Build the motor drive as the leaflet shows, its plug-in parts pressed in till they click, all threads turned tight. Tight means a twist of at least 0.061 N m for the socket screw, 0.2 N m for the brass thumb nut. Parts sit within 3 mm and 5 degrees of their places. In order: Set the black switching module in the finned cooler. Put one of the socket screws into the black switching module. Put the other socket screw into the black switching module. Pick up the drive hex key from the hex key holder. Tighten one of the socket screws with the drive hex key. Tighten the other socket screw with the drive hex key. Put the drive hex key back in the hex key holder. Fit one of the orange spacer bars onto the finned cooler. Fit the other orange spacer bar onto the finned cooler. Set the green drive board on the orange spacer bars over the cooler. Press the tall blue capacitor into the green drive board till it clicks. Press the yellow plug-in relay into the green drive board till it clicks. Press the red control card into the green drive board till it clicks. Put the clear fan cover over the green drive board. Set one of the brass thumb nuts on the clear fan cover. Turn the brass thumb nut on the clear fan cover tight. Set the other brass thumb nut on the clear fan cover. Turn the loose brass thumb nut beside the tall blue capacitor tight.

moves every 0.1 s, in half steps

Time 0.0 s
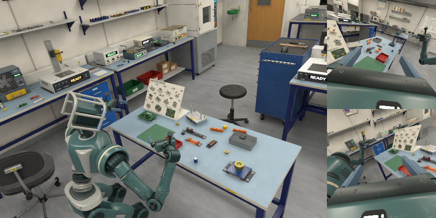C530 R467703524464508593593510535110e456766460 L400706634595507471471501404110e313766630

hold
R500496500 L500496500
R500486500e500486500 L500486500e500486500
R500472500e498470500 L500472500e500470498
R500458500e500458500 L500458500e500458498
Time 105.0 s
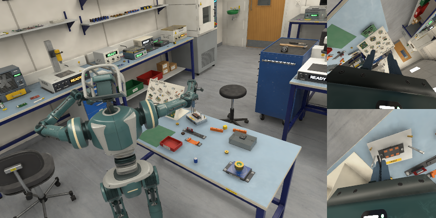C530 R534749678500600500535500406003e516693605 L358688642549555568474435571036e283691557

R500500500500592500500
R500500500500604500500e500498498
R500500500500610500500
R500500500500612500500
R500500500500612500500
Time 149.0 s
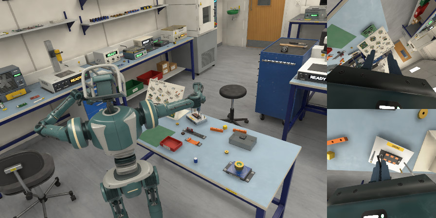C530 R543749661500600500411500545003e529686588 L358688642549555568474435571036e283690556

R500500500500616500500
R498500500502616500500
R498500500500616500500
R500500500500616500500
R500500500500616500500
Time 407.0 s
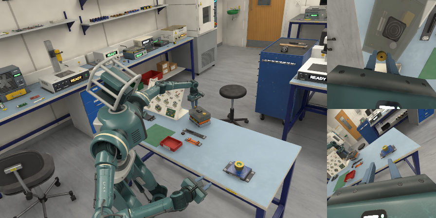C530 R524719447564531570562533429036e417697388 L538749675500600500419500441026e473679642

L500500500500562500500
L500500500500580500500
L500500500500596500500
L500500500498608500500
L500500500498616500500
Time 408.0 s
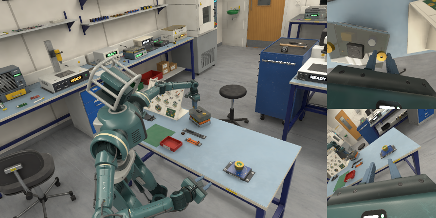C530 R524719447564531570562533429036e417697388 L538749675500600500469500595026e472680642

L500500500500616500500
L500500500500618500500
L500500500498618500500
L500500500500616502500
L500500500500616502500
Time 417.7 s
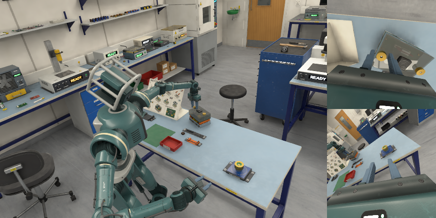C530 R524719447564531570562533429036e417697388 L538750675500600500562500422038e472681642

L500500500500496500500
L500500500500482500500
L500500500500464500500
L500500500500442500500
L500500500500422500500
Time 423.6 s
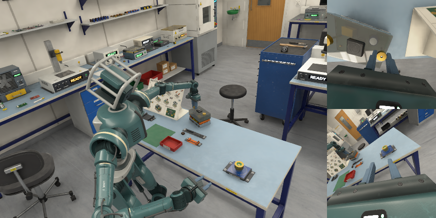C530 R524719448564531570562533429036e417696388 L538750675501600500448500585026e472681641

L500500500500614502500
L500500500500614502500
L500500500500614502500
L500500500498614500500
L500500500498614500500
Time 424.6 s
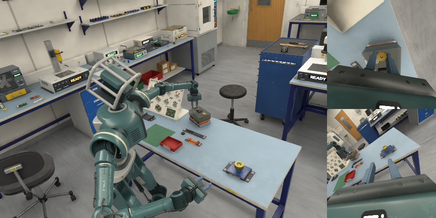C530 R524719447564531570562533429036e417696388 L538750675500600500600500498026e472682641

L500500500498612502500
L500500500500602502500
L500500500500590500500
L500500500500572500500
L500500500500552500500
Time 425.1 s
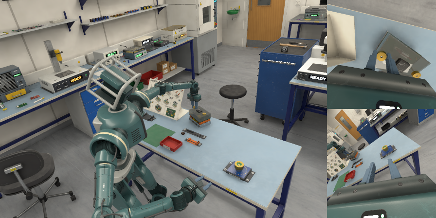C530 R524719447564531570562533429036e417697388 L538750675500600500569500427026e472682641

L500500500500528500500
L500500500500510500512
hold
hold
hold
L500500500500498500500
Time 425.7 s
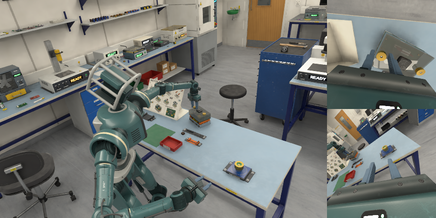C530 R524719447564531570562533429036e417697388 L538750675500600500563500422038e472682641

L500500500500482500500
L500500500500462500500
L500500500500440500500
L500500500500422500500
L500500500500406500500
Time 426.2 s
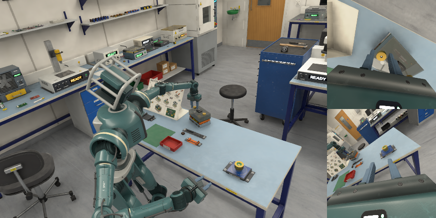C530 R524719447564531570562533429036e417697388 L538750675500600500588500452038e472682641

L500500500500394500500
L500500500502388500500
L500500500502386500500e502494500
L500500500500386500500
L500500500500386498500
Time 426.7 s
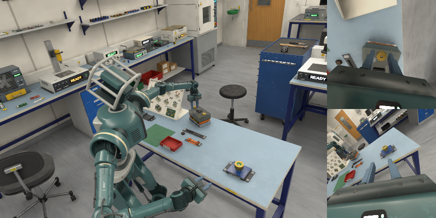C530 R524719447564531570562533429036e417697388 L538750675500600500588500547038e472681641

L500502500500386500500
L500500500500386500500
L500500500500386500500
L500500500502386500500
L500500500502386500500
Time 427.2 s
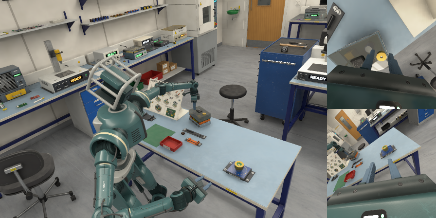C530 R524719447564531570562533429036e417697388 L538750675500600500506500600038e472682641

L500500500500388500500
L500500500500388500500
L500500500500386500500e500492500
L500500498502386500500
L500498500502386498500
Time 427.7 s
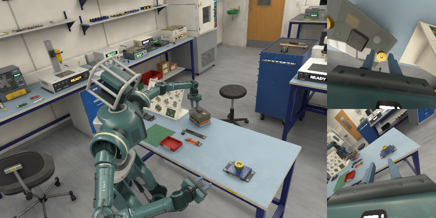C530 R524719447564531570562533429036e417697388 L538750675500600500425500566038e473681641

L500500500500386498500
L500500502500386500500
L500500500500386500500
L500500500502386500500
L498500500502386500500
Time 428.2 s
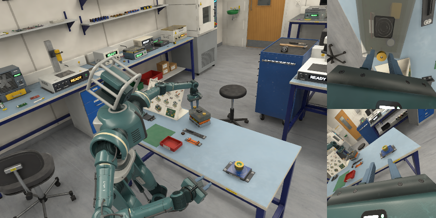C530 R524719447564531570562533429036e417697388 L538750675500600500404500470038e472682641

L500500500500388500500
L500500500500398498500
L500500500502410498500
L500500500502430500500
L500500500500448500500
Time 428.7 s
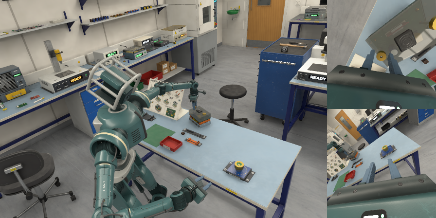C530 R524719447564531570562533429036e417697388 L538750675500600500469500405038e472682641

L500500500500472500500
L500500500500490500483
hold
hold
hold
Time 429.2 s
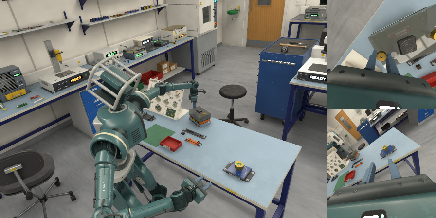C530 R524719447564531570562533429036e417697388 L538750675500600500481500402026e472682641

hold
hold
L500500500500518500494
L500500500500538500500
L500500500500560500500
L500500500498578500500e502492500
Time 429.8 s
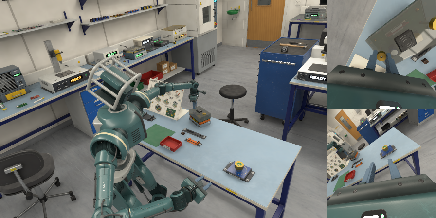C530 R524719447564531570562533429036e417697388 L538750675500600500464500407025e472682641

L500500500498596500500
L500500500498606500500
L500500500500612502500
L500500500500614502500
L500500500500614502500
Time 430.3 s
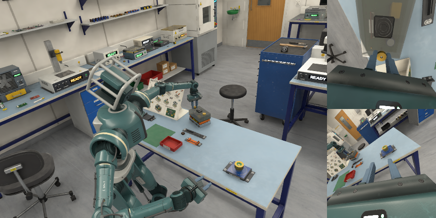C530 R524719447564531570562533429036e417697388 L538750675500600500402501480025e472681641

L500500500498614502500
L500500500498614502500
L500500500500614502500
L500500500500614500500
L500500500500614500500
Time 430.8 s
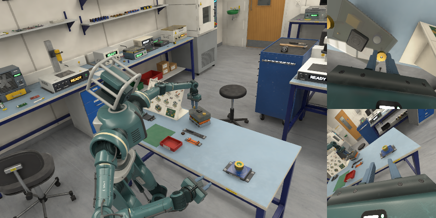C530 R524719447564531570562533429036e417697388 L538750675500600500432500573025e472682641

L500500500500614502500
L500500500500614502500
L500500500500614502500e504494499
L500500500498614500500
L500500498498614500500
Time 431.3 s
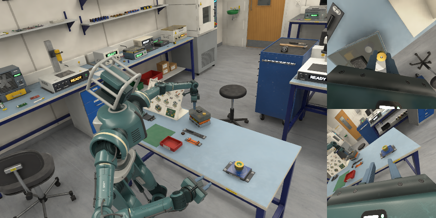C530 R524719447564531570562533429036e417697388 L538750675500600500526500596025e472681641

L500500498500614502500
L500500498500614502500
L500500498498614502500
L500500498498614502500
L500500498498614502500
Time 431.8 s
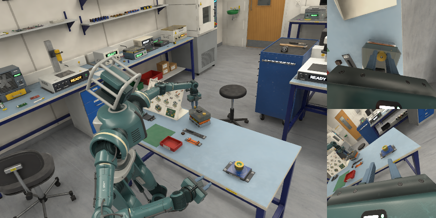C530 R524719448564531570562533429036e417697388 L538750675500600500596500528025e472682641

L500500498500614502500
L500500498500612502500
L500500498498602502500
L500500498498590502500
L500500498500570500500
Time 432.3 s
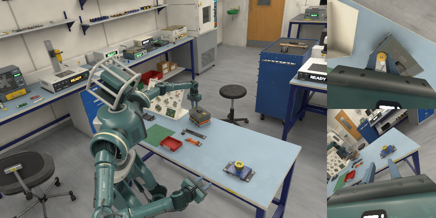C530 R524719447564531570562533429036e417697388 L538750675500600500580500439025e472682641

L500500498500552500500e500492502
L500500498500530500500
L500500498500510500514
hold
hold
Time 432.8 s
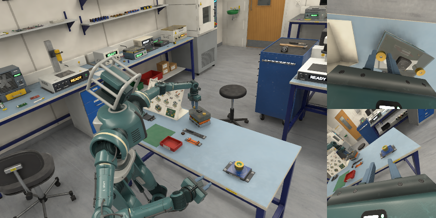C530 R524719447564531570562533429036e417697388 L538750675500600500562500422034e472681641

L498500502500500500500
L498500502500498500500
L500500502500482500500
L500500500500462500500
L500500500500440500500
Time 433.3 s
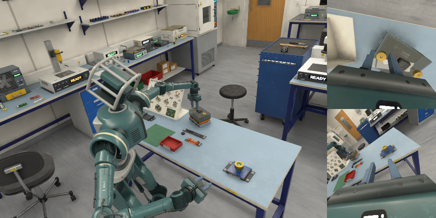C530 R524719447564531570562533429036e417697388 L538750675500600500572500431039e472681641

L500500500500424500500
L500500500500406500500
L500500500500394500500
L500500502502390500500
L500500500502388500500
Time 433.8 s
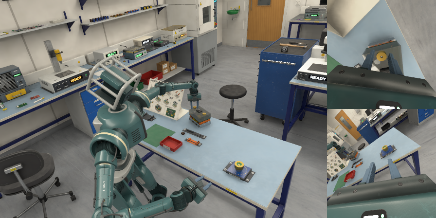C530 R524719447564531570562533429036e417697388 L538750675500600500600500507039e472682641

L500500500500388500500
L500500500500388500500
L500500500500388500500
L500500500502388500500e502492500
L500500500502388500500
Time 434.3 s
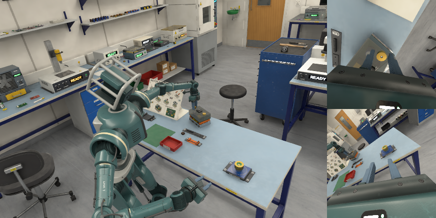C530 R524719447564531570562533429036e417697388 L538750675500600500548500588039e472682641

L500500500500386498500
L500500500500386498500
L498500502500388500500
L500500500500388500500
L500500500500388500500
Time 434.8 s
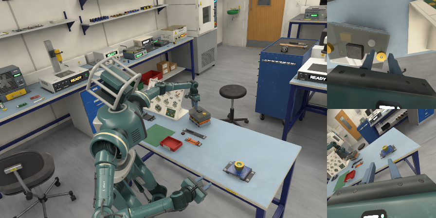C530 R524719447564531570562533429036e417697388 L538750675500600500460500592039e472681641

L500500500500388500500
L500500500502388500500
L500500498502388500500
L500500498500388500500
L500500500500386498500
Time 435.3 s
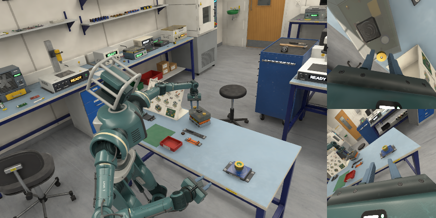C530 R524719447564531570562533429036e417697388 L538750675500600500401500516039e472682641

L500500502500386498500
L500500502502388500500e502494498
L500500500500388500500
L502500498500388500500
L500500500500390500500
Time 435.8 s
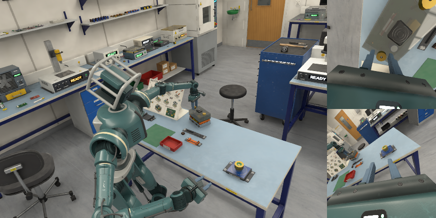C530 R524719447564531570562533429036e417697388 L538750675500600500434500425039e473682641

L500500500502398500500
L500500500502412500500
L500500500500430500500
L500500500500448500500
L500500500500472500500
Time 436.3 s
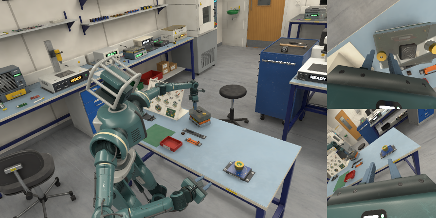C530 R524719447564531570562533429036e417697388 L538750675500600500507500400039e473682641

L500500498500490500462
hold
hold
L500500500
hold
hold
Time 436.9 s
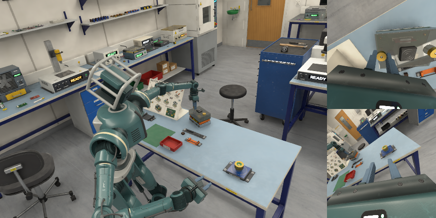C530 R524719447564531570562533429036e417697388 L538750675500600500515500401026e473682641

L500510500e498512500
L500520500500502500500
L500520500500516500500
L500522500500532500500
L500522500500548502500
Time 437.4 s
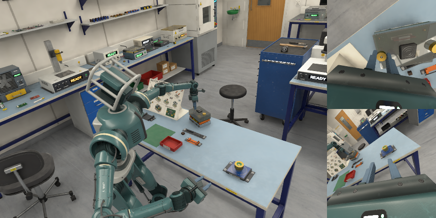C530 R524719447564531570562533429036e417697388 L538750675501600500501500400026e472683641

L500522500500562502500
L500522500500576502500
L500522500500588502500
L500522500500592502500
L500520500500592502500
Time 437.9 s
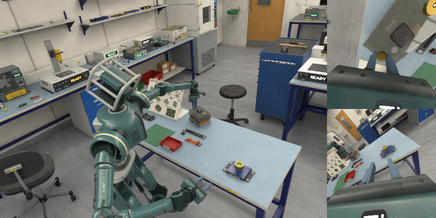C530 R524719447564531570562533429036e417697388 L538750675501600500436501423025e472684641

L500520500500584502500
L500520500500574502500
L500520500500560502500
L500520500500544502500
L500520500500526502500
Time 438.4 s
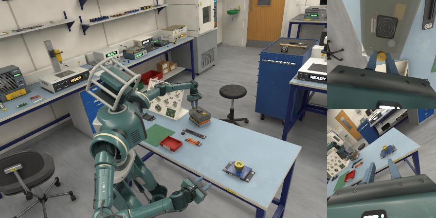C530 R524719447564531570562533429036e417697388 L538750675501600500406501465024e472684641

hold
hold
hold
hold
L500520500500528502500
L500520500500552502500
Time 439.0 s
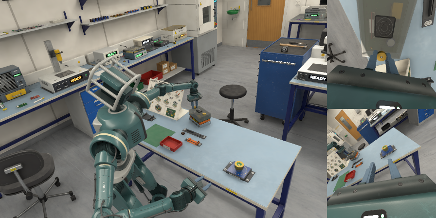C530 R524719447564531570562533429036e417697388 L538750675501600500404501473024e472684641

L500520500500544502500
hold
hold
hold
hold
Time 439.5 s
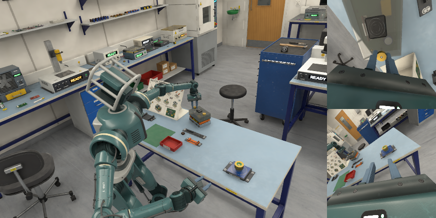C530 R524719447564531570562533429036e417697388 L538750675501600500400501491024e472684641

L500520500500544502500
L500520500500580502500e502498498
L500520500500566502500
hold
hold
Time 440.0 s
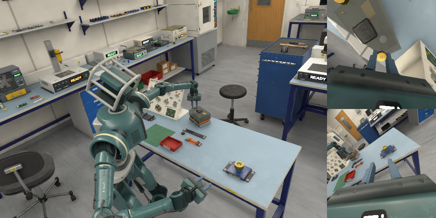C530 R524719447564531570562533429036e417697388 L538750675501600500404501528024e472683641

hold
hold
L500520500500530502500
L500520500500552502500
L500520500500544502500
hold
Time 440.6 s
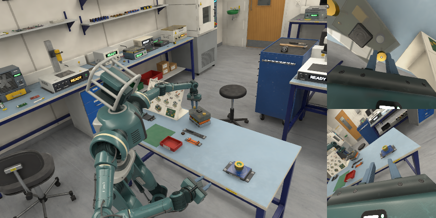C530 R524719447564531570562533429036e417697388 L538750675501600500413501550024e472683641

hold
hold
hold
L500520500500530502500
L500520500500552502500
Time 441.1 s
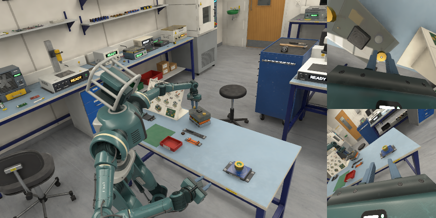C530 R524719447564531570562533429036e417697388 L538750675501600500417501556024e472683641

L500520500500542502500
L500520500500520502500
hold
hold
hold
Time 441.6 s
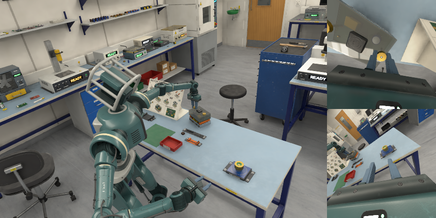C530 R524719447564531570562533429036e417697388 L538750675501600500429501571024e472683641

L500520500500528502500
L500520500500552502500
L500520500500544502500
hold
hold
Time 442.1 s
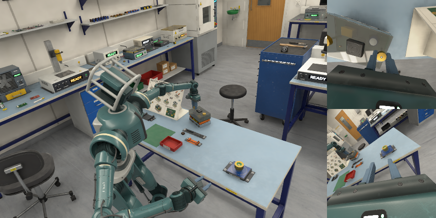C530 R524719447564531570562533429036e417697388 L538750675501600500448501585024e472683641

hold
hold
L500510500500502500500
L500502500500500500513
L500500500
hold
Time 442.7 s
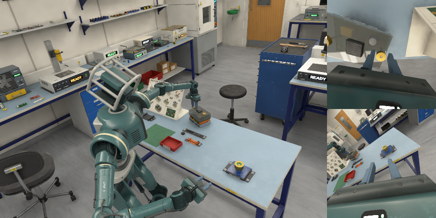C530 R524719448564531570562533429036e417697388 L538750675501600500448501585037e471683642

hold
L500496500
L500480500
L500460500
L500444500
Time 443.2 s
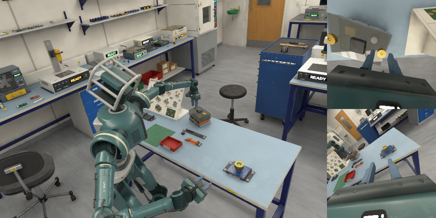C530 R524719447564531570562533429036e417697388 L538746675501600500448501585037e471682642

L500434500
L502428502
L500428500
L500432500
L500440500
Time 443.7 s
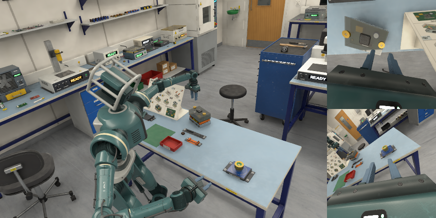C530 R524719447564531570562533429036e417697388 L538727675501600500448501585037e469677643

L500456500
L500472500
L500488500
hold
hold
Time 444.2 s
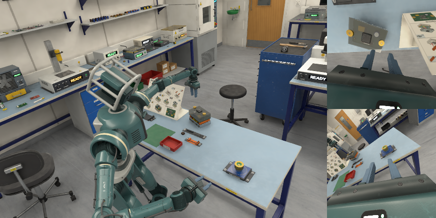C530 R524719447564531570562533429036e417697388 L538721675501600500448501585037e470676643

hold
hold
hold
hold
hold
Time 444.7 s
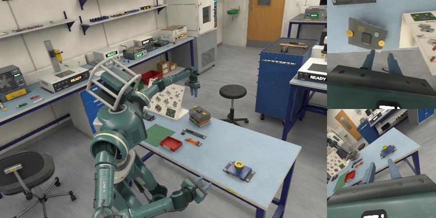C530 R524719447564531570562533429036e417697388 L538722675501600500448501585037e470676643

done
